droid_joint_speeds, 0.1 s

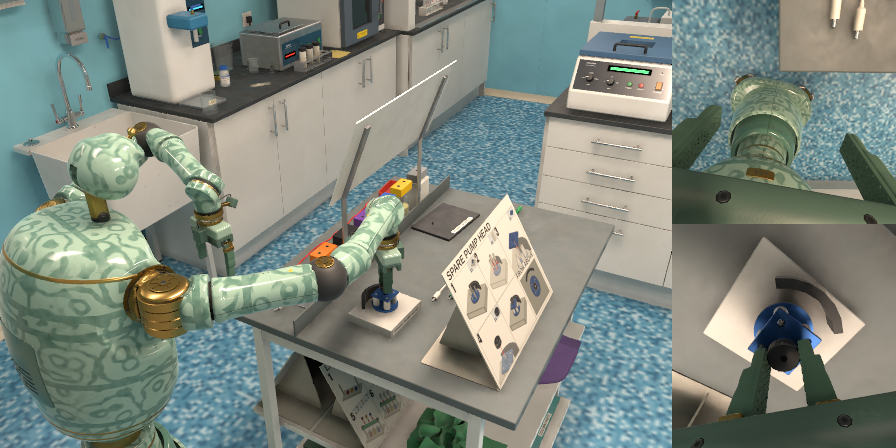R joints 99 36 -86 58 -130 112 16, 634 -319 97, 1 0 -100, 51 86 0, 27. L joints 123 12 -96 115 -99 96 -109, 349 -6 169, 0 0 -100, 0 -100 0, 110. Torso joints 272. Base. Camera -363 -1192 1030, 60 63 -49, 71 -71 -4

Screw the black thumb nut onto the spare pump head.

[-0.11, -0.02, 0.25, -0.02, -0.26, 0.15, 2.10, 0.81, 0.00, 0.00, 0.00, 0.00, 0.00, 0.00, 0.00, 0.00, 0.000, 0.000, 0.000, 0.00]
